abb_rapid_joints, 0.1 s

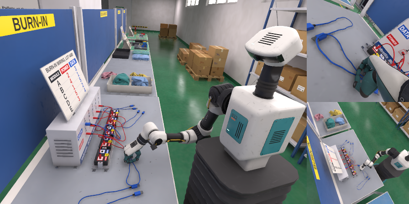R joints -8 20 116 15 -68 5, 404 -309 846, 1 -4 -100, 100 7 1, 0, tips 18 36 106, 20 49 107, 6 43 64, -10 41 57, -21 41 52. Torso joints 402. Base. Camera 582 451 1619, -31 -84 -44, -95 31 8
MoveAbsJ [-8.5,20.3,116.0,15.3,-68.2,4.8], vmax, fine, tool0;
g_MoveTo 0.0;
Set_thumb [17.7,35.8,106.5];
Set_index [20.1,48.8,107.0];
Set_middle [6.4,43.3,64.4];
Set_ring [-9.6,40.9,57.3];
Set_little [-21.5,40.8,51.8];
Set_torso [401.5];
Set_base [0.0,0.0,0.0];

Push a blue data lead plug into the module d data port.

MoveAbsJ [-8.7,20.3,115.8,15.3,-68.2,4.7], vmax, fine, tool0;
Set_thumb [18.5,46.6,101.2];
Set_index [21.1,39.9,101.8];
Set_middle [6.4,44.5,63.1];
Set_ring [-10.1,42.0,56.3];
Set_little [-21.5,41.8,50.8];
Set_base [0.2,0.0,0.0];
